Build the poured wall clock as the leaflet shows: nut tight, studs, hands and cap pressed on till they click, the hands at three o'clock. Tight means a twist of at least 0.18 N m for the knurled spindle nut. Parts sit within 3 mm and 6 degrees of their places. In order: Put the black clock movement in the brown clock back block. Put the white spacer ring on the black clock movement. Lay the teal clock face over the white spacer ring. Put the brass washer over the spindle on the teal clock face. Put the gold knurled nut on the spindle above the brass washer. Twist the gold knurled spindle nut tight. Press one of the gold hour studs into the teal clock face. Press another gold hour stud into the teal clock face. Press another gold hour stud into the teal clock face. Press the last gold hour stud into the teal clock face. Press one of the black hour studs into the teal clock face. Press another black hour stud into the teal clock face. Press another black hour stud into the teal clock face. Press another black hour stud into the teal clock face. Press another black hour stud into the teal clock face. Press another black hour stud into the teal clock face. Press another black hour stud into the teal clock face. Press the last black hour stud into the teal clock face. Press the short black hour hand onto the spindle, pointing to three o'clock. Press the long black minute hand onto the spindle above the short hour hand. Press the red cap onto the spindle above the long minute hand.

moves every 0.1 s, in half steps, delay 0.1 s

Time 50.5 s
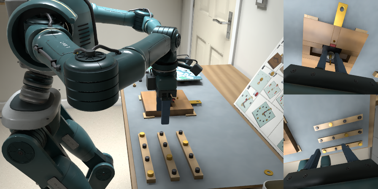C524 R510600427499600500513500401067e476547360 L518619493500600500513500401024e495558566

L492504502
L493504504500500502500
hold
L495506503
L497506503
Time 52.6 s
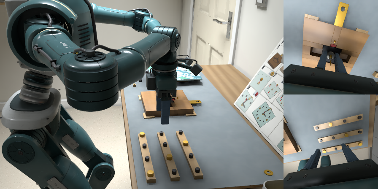C524 R510600427499600500513500401067e475547360 L518619494499600499514499401024e495558566

L504504501
L504504499
L506504499
L503504497
L500504498
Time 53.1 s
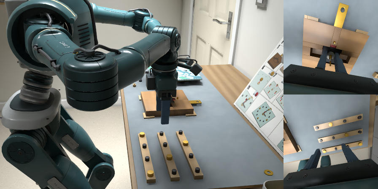C524 R510600427499600500513500401067e475547360 L518619494499600499513500401024e495558566

L498504500500500500500
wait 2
L500502500
L500504498
L501504498
L501504496
L501504494
L499504494
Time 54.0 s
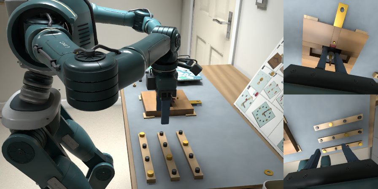C524 R510600427499600500513500401067e475547360 L518619493499600500513500401023e495558565

L498504492
L498504490
L496502491
hold
L497504495
L498502499
